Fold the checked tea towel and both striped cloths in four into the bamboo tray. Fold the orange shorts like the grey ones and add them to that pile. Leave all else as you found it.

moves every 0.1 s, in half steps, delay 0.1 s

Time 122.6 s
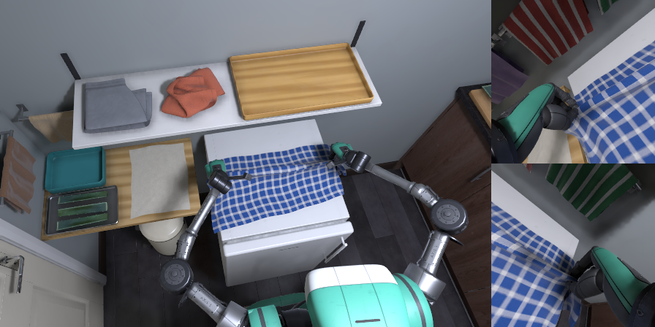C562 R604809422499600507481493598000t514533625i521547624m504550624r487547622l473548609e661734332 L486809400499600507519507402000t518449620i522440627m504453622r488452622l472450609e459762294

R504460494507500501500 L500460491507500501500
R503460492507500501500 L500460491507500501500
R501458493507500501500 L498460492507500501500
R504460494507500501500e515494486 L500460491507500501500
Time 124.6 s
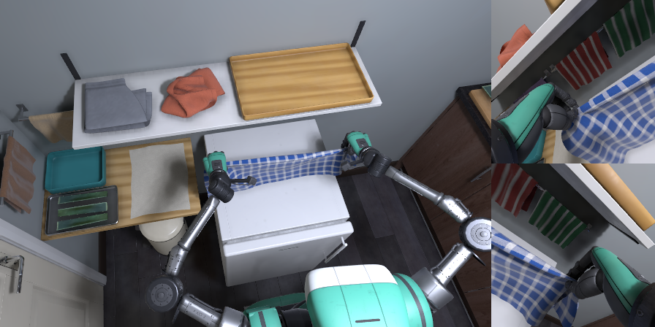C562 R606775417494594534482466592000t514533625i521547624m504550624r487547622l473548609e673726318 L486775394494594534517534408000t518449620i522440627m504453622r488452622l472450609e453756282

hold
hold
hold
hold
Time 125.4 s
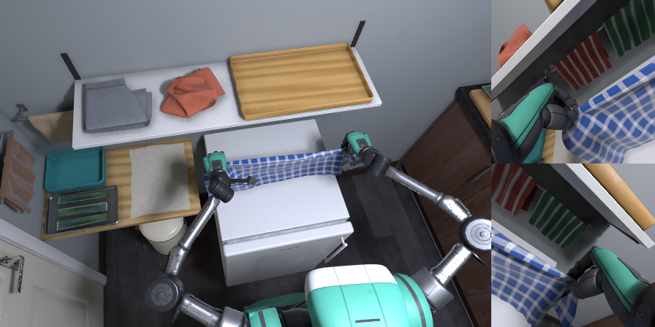C562 R606775417494594534482466592000t514533625i521547624m504550624r487547622l473548609e673726318 L486775394494594533517534408000t518449620i522440627m504453622r488452622l472450609e453756282

hold
hold
hold
hold
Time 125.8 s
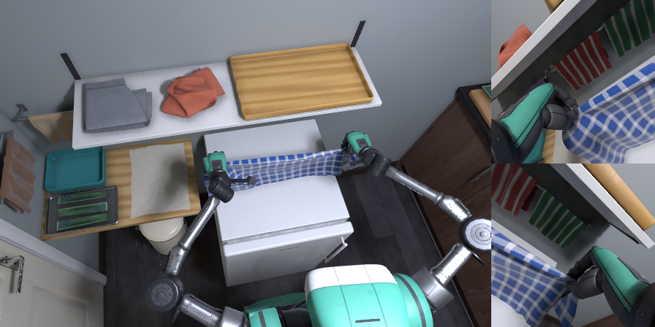C562 R606775417494594534482466592000t514533625i521547624m504550624r487547622l473548609e673726318 L486775394494594533517534408000t518449620i522440627m504453622r488452622l472450609e453756282

hold
hold
hold
hold
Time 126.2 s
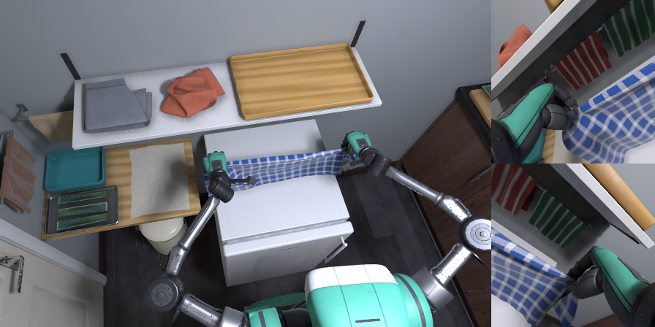C562 R606775417494594534482466592000t514533625i521547624m504550624r487547622l473548609e673726318 L486775394494594533517534408000t518449620i522440627m504453622r488452622l472450609e453756282

hold
hold
hold
hold
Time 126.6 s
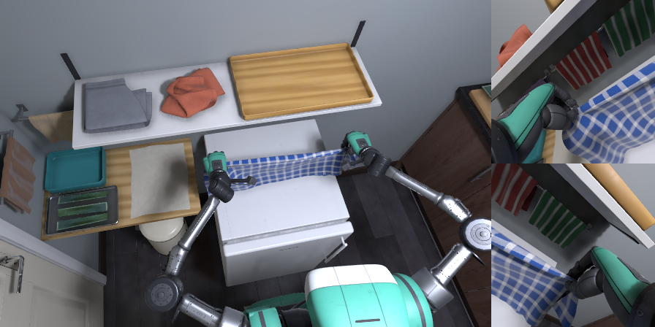C562 R606775417494594534482466592000t514533625i521547624m504550624r487547622l473548609e673726318 L486775394494594533517534408000t518449620i522440627m504453622r488452622l472450609e453756282

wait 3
R504504498 L501502497
R505510496 L503508496
R505516493 L506516495
R507520492498500501500 L507520492498498501500
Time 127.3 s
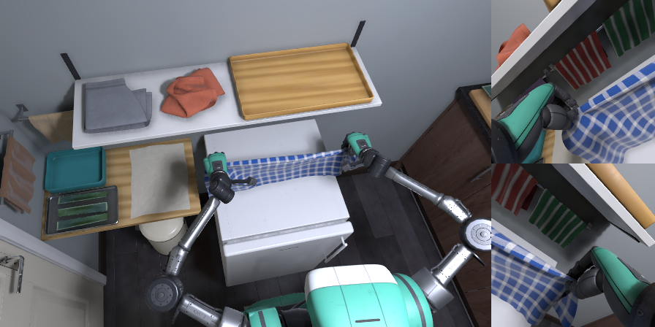C562 R607777417494594534482466592000t514533625i521547624m504550624r487547622l473548609e674727318 L487777394494594533517534408000t518449620i522440627m504453622r488452622l472450609e453756282

R508526489e513518500 L510526489
R509532487497500499500 L512530488
R510532484497500499500 L513532485497500499500
R510530484 L511532481
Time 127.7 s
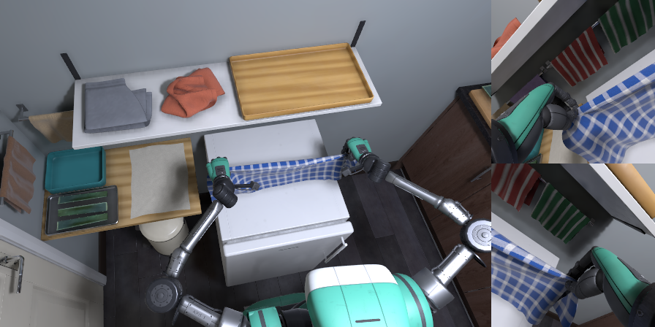C562 R608782415494595532482467593000t514533625i521547624m504550624r487547622l473548609e676729317 L489782392493594532518533407000t518449620i522440627m504453622r488452622l472450609e452758281

R508530480498500501500 L508530480497500499500
R510530480497500499500 L510528480497500499500
R511528477496500500500 L509528478
R511528477496500500500 L508528476497500499500
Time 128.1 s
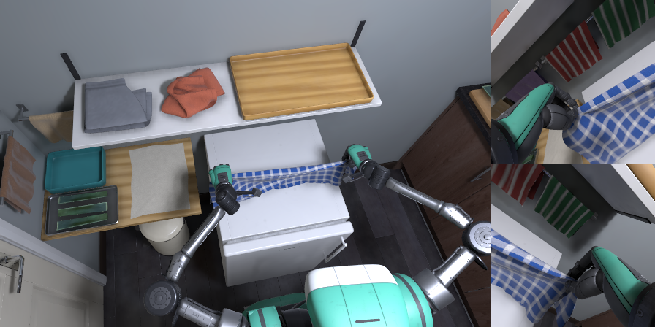C562 R611789410494595530482469593000t514533625i521547624m504550624r487547622l473548609e680733316 L491789387494595530518531407000t518449620i522440627m504453622r488452622l472450609e451760279

R508526476497500499500 L508528476496500500500
R508526476497500499500 L508528476
R508526476497500499500 L508528476497500499500e497498488
R508528474497498499500 L508528474497500499500
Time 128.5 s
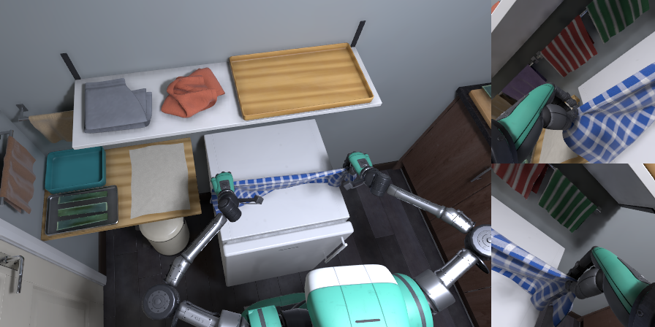C562 R612795406494596528482471594000t514533625i521547624m504550624r487547622l473548609e682735314 L493794382494596528518529406000t518449620i522440627m504453622r488452622l472450609e450761277

R508528474497498499500 L506526475497500499500
R508528476497500499500 L506528475
R507528477497500499500 L506528475497500499500
R506528475497500499500 L506528475
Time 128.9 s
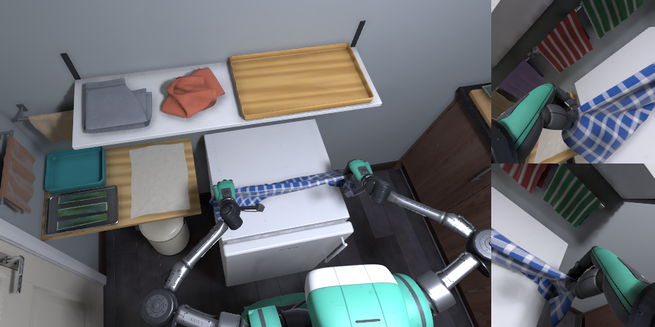C562 R614800400495596527481473594000t514533625i521547624m504550624r487547622l473548609e685738312 L495800377495596527519527406000t518449620i522440627m504453622r488452622l472450609e449762273

R508528474 L506526475498500501500
R508526474497500499500 L508526474498500501500
R508526474 L506526475497500499500
R506526475497500499500e516524488 L506528475497500499500
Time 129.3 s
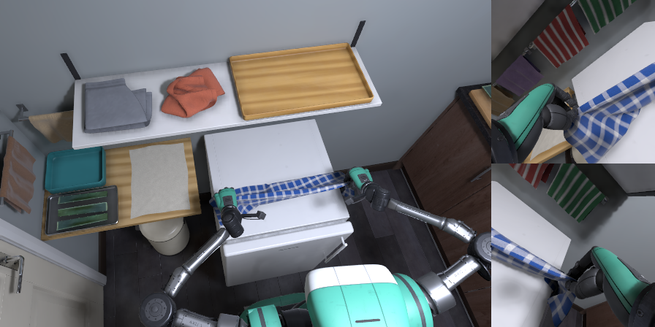C562 R615806395495597525481474595000t514533625i521547624m504550624r487547622l473548609e688742310 L496806372495597526519526405000t518449620i522440627m504453622r488452622l472450609e448763270

R506526475 L506528475497500499500
R508526474497500499500 L507526472
R508526474 L507524472497500499500
R508524474498500501500 L507526472
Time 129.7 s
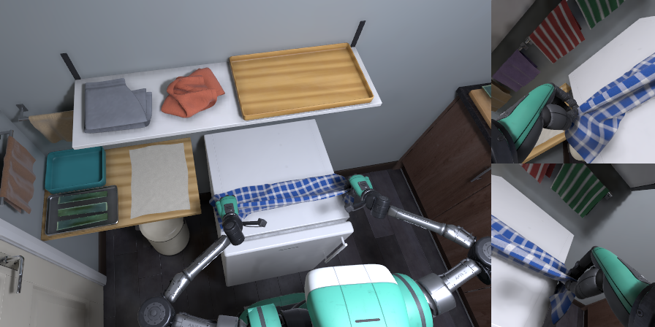C562 R617812390496597524481476595000t514533625i521547624m504550624r487547622l473548609e691747308 L497812366495597524519525405000t518449620i522440627m504453622r488452622l472450609e448765267

R507526472496500500500 L505526473496500500500
R507524472 L505526473
R507524472497500499500 L507524472
R507524472497500499500 L507524472497500499500
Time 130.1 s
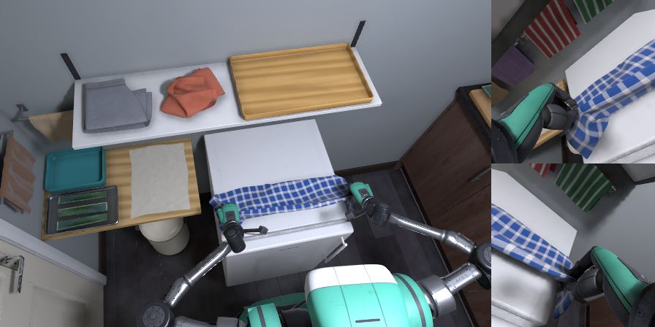C562 R618818384496597522481478596000t514533625i521547624m504550624r487547622l473548609e693752305 L499818361496597522519522404000t518449620i522440627m504453622r488452622l472450609e447766265

R507524472 L506524471
R507524472497500499500 L504524471497500499500
R507524472497500499500 L506524471496500500500
R506524471497500499500 L506524471
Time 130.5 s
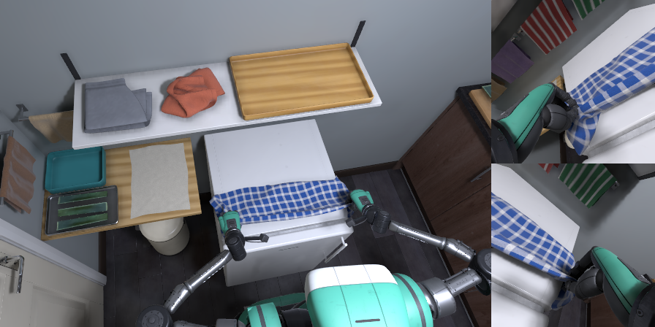C562 R619823378496598520481480596000t514533625i521547624m504550624r487547622l473548609e696757301 L500823355496598520519520404000t518449620i522440627m504453622r488452622l472450609e447767261

R506522471497500499500 L506522471
R508520470496500500500 L506522471497500499500
R508518470496500500500 L508520470495500498500
R508518470495500498500 L506520471493500499500
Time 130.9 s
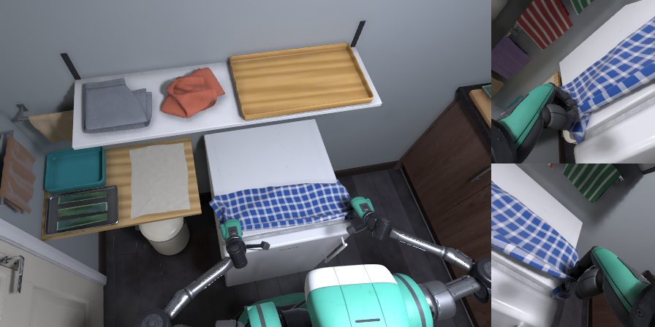C562 R621827372496598518481482597000t514533625i521547624m504550624r487547622l473548609e698765295 L501828348496598518519518404000t518448620i522440627m504453622r488452622l472450609e446768258

R508516474495500498500 L505516473t503473483
R505514478496500500500 L504512476496500500500
R505510482496500500500 L502510481
R503506488 L503508488497500499500
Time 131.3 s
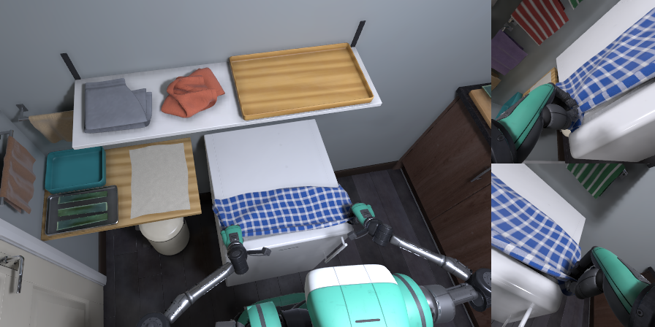C562 R622831366497599514481485597000t514533625i521547624m504550624r487547622l473548609e699773289 L503831343497599514519515403000t518448620i522439627m504453623r488452622l472450609e446768256

R502502495 Ll500501500
L499500498
R500500500 Li497530486
hold
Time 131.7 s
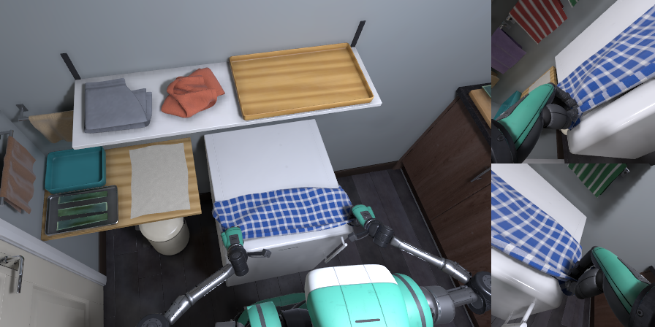C562 R622832365497599514481486597000t514533625i521547624m504550624r487547622l473548609e699776287 L503832342497599514519514403000t518448620i522439627m504453623r488452622l472450609e446769255

hold
R499492503 L499492503
R499484507 L499484507
R498476510503500501500 L499476512503500501500
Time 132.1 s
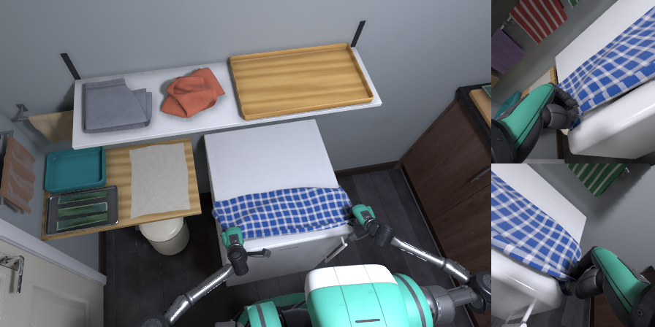C562 R622831365497599514481486597000t514533625i521547624m504550624r487547622l473548609e699775287 L503831342497599514519514403000t519448620i523439627m504453623r488452622l472451609e446768255

R498470514504500500500 L498470514
R495462518504500500500 L497462517505500502500t502473482r500501500
R495454522504500500500 L495454522505500502500
R494452525505500502500 L494454525505500502500
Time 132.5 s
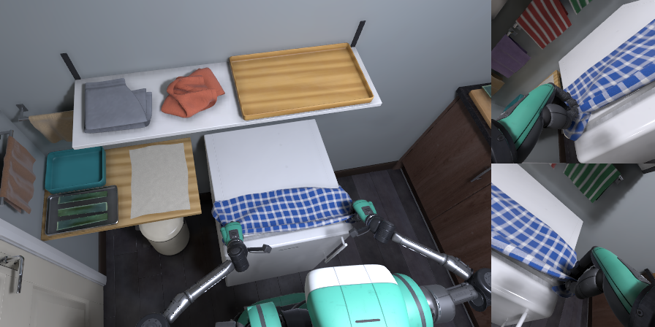C562 R621824369497599516481483597000t514533625i521547624m504550624r487547622l473548609e699773289 L502824345496599516519517403000t519448620i523439627m504453622r488452622l472451609e446767256

R495454527505500502500 L493452528505500502500
R493454528505500502500 L495454527506500499500
R493454528505500502500 L496454529506500499500
R493456528504500500500 L494456529505498502500
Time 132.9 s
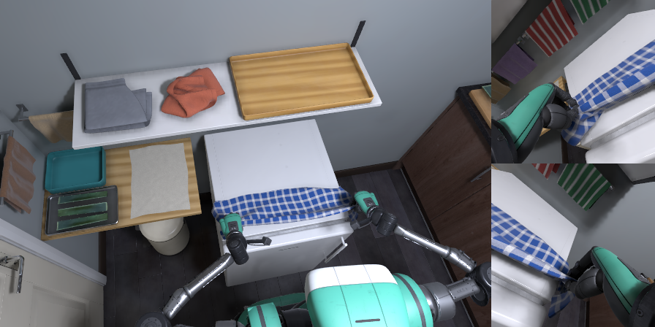C562 R620814375496598520482480596000t514533625i521547624m504550624r487547622l473548609e698767293 L501814351496598520519520404000t519448620i523439627m504453622r488453622l472451609e446766258

R494458529506498499500 L494456529505500502500e502486519
R494458529507500501500 L494458529507500501500
R494458529505500502500 L495458531507500501500
R493458532507500501500 L495460531507500501500
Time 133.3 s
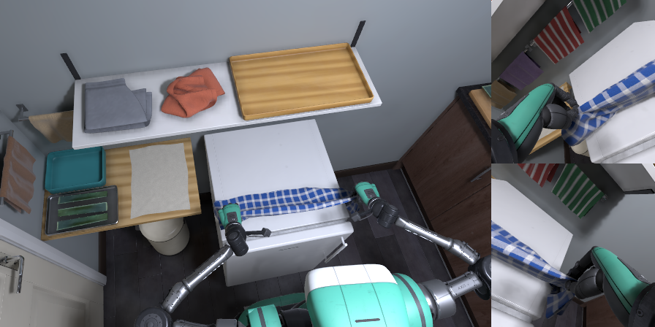C562 R619805381495597524482476595000t514533625i521547624m504550624r487547622l473548609e697760298 L500805358495597524519525405000t519448620i523439627m504453622r488453622l472451609e446764261

R493460532510500502500 L493458532510500502500
R493460532510500502500 L493460532510500502500
R493458532511500504500e491480513 L494458534510500502500
R492458535512500503500e491480513 L492458535512500501500
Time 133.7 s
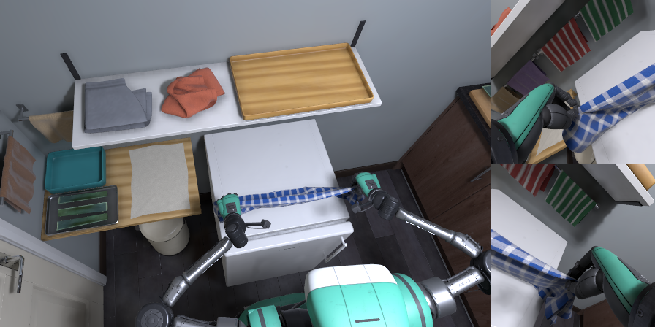C562 R617796388494595530482469593000t514533625i521547624m504550624r487547622l473548609e695752301 L499797365494595530518531407000t519448620i523439627m504453622r488453622l472451609e447762264

R493462537512500503500e489478514 L493460537512500503500
R493462537512500501500 L493462537512500503500
R493462537512500501500 L491460537512500503500
R492464539510500502500 L491464537512500501500
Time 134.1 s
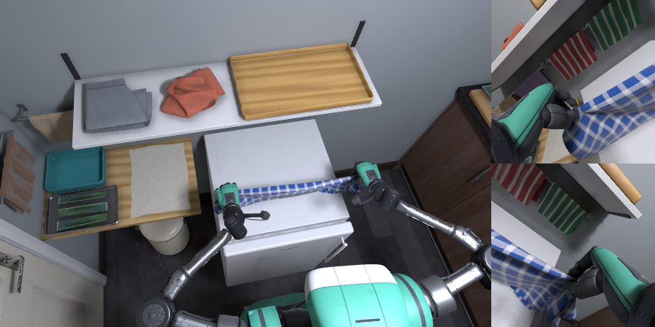C562 R616788396493592538482461591000t514533625i521547624m504550624r487547622l473548609e693747304 L497788373492592538518539409000t519448620i523439627m504453622r488453622l472451609e448761268

R492466539511500504500 L492466539512498501500
R492470539512500503500 L493468541512500503500
R493472541512500503500 L493472541512500503500
R491474542512500501500 L491476542512500501500
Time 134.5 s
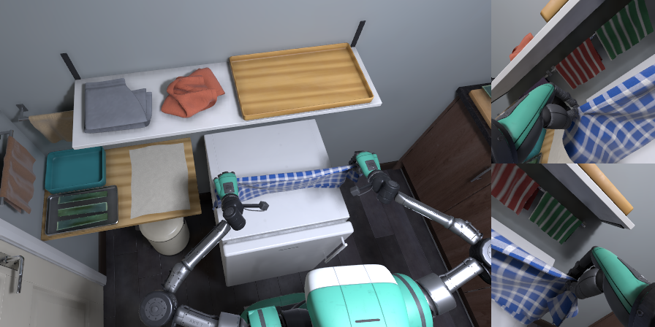C562 R614781405491589545483454587000t514533625i521547624m504550624r487547622l473548609e689742307 L495781382491589545517546413000t519448620i523439627m504453622r488453622l472451609e449760273

R491478542510500502500 L491478542512500501500
R490480545510500502500 L490480545511500504500
R491482546511500504500 L491482546511500504500e510494526
R492484548512500503500 L492484548512500501500e510496524
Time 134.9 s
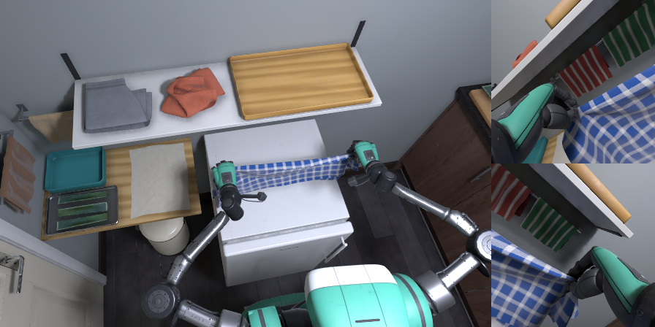C562 R612777415490585551484448584000t514533625i521547624m504550624r487547622l473548609e685737312 L493777392489585552516553417000t519448620i523439627m504453622r488453622l472451609e451760278

R490486549512500503500 L492484548512500501500e510500524
R490488549510500502500 L490490549512500501500e514500529
R489490550510500502500 L489490550510500502500e514502529
R490494549510500502500 L489494550510500502500e514504529
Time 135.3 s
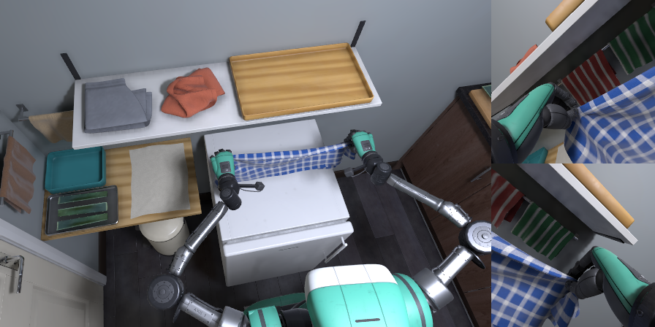C562 R610774426489581558484441579000t514533625i521547624m504550624r487547622l473548609e680736318 L491774402489581558516559421000t519448620i523439627m504453622r488453622l472451609e453759283

R490502549507500501500 L491500551507500501500
R489496552505500502500 L489498552507498501500
R491498551505500502500 L490498549
R492498544 L492498544504500500500
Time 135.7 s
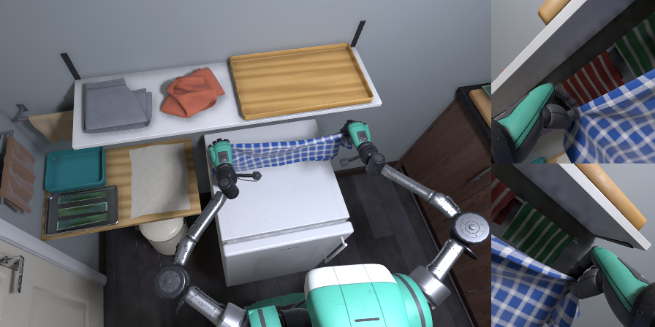C562 R608774437488578561485438577000t514533625i521547624m504550624r487547622l473548609e673736324 L489774413488578561515563424000t519448620i523439627m504453622r488453622l472451609e456760290

R493498537 L493498537
R495498527503500501500 L494500525503500501500
R497500517 L495500518503500501500
R497498508
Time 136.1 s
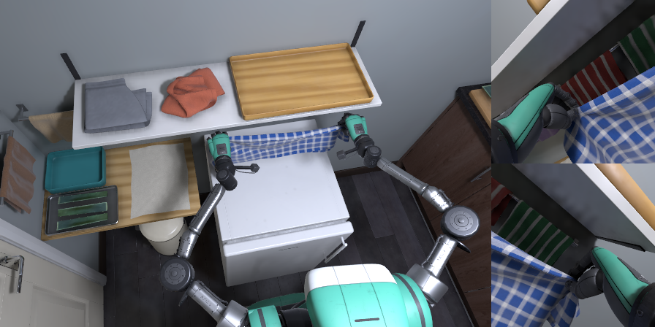C562 R606774444487577562485436576000t514533625i521547624m504550624r487547622l473548609e668736329 L488774421488577563515564425000t519448620i523439627m504453622r488453622l472451609e460760295

hold
hold
hold
R502500499 L500498500
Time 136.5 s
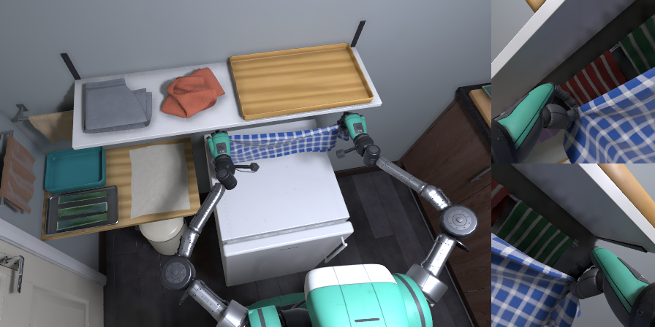C562 R606773445487577563485436575000t514533625i521547624m504550624r487547622l473548609e667737330 L488773421488577563515564425000t519448620i523439627m504453622r488453622l472451609e460761296

hold
R502500499
hold
R502498499
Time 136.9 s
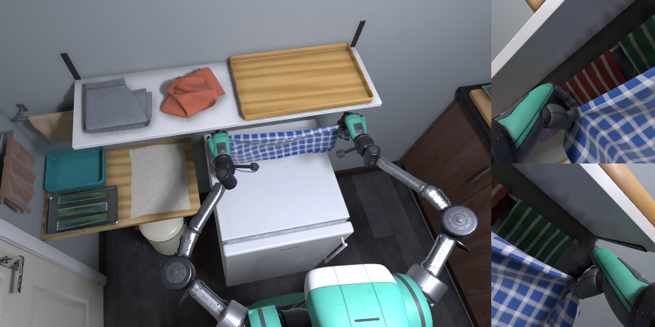C562 R606774445487577563485436575000t514533625i521547624m504550624r487547622l473548609e667737329 L488773422488577563515564425000t519448620i523439627m504453622r488453622l472451609e460761296

hold
hold
hold
R501504497 L501504497
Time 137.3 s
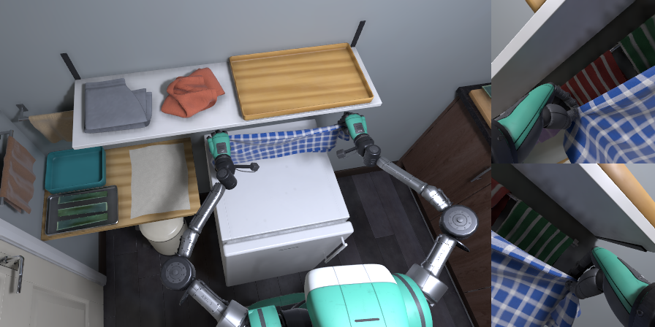C562 R606774445487577563485436575000t514533625i521547624m504550624r487547622l473548609e667737329 L488773422488577563515564425000t519448620i523439627m504453622r488453622l472451609e460761296

R502508495499500498500 L502508495498500501500
R502516490 L500514491497500499500
R501518488497502499500 L501518488497500499500
R502524486496502500500 L502526486496500500500
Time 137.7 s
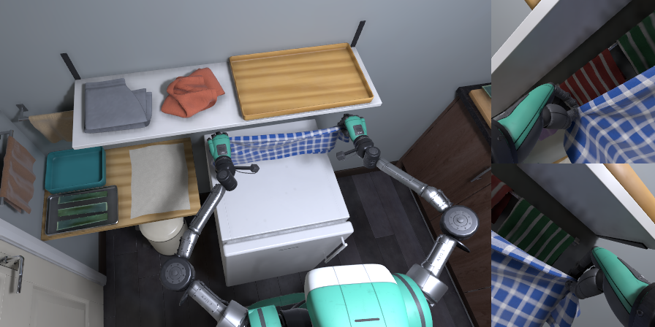C562 R607776443488577562485437576000t514533625i521547624m504550624r487547622l473548609e668737329 L488776420488577562515563424000t519448620i523439627m504453622r488453622l472451609e460761295

R503526483495500498500 L503528483495500498500
R504530480495500498500 L504530480495500498500
R504528480495500498500 L504528480495500498500
R505528478495500498500e513512496 L505528478493500499500
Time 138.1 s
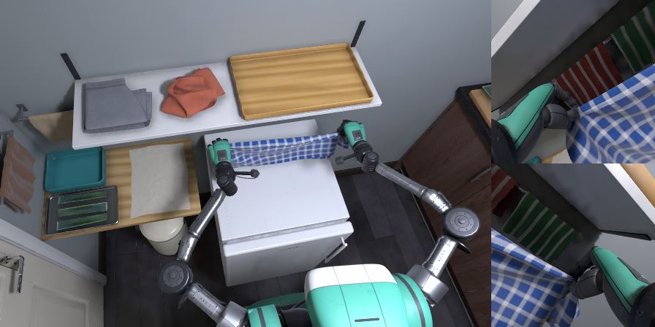C562 R607782440489580560485439578000t514533625i521547624m504550624r487547622l473548609e670738329 L488782417488580559515560422000t519448620i523439627m504453622r488453622l472451609e459763293

R504526476495500498500 L505526478
R506526475493500499500 L504526476496500500500
R504528476 L504528476493500499500
R504526476496500500500 L504526476493500499500
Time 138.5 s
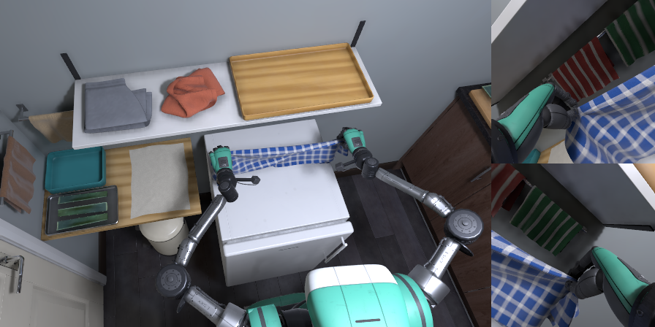C562 R608788435490582556484443581000t514533625i521547624m504550624r487547622l473548609e672740327 L489788412489582556516557420000t519448620i523439627m504453622r488453622l472451609e457764291

R506526475493500499500 L504526476495500498500
R506524475 L504524476495500498500
R506524475495500498500 L506524475495500498500
R506526475495500498500 L505526473493500499500
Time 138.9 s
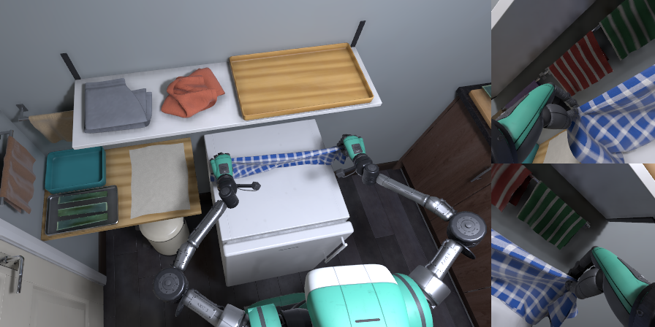C562 R609794430490584553484446583000t514533625i521547624m504550624r487547622l473548609e675741325 L490793407490584553517554417000t519448620i523439627m504453622r488453622l472451609e455765288

R504524476493500499500 L505526473
R504524476493500499500 L506524475496500500500
R505524473495500498500 L504524476493500499500
R506524475495500498500 L504524476493500499500
